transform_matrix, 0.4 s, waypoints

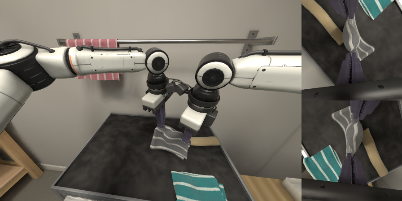R 446 -36 1103, 20 4 -98, 90 -40 17, 4. L 490 67 1112, 16 -8 -98, -92 34 -18, 3. Base. Head 15 28. Camera 158 24 1400, 85 23 -47, 26 -97 0
right matrix: 0.382 0.903 0.199 0.446 0.917 -0.396 0.037 -0.036 0.112 0.168 -0.979 1.103; gripper: 0.004
left matrix: -0.348 -0.924 0.159 0.490 -0.937 0.339 -0.082 0.067 0.022 -0.177 -0.984 1.112; gripper: 0.003
base: 0.000 0.000 0.000
head: 0.263 0.487

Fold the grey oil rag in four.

right matrix: 0.114 0.951 0.289 0.448 0.989 -0.136 0.058 -0.085 0.094 0.279 -0.956 1.103
left matrix: -0.113 -0.955 0.273 0.462 -0.993 0.103 -0.051 0.028 0.021 -0.277 -0.961 1.112; gripper: 0.004
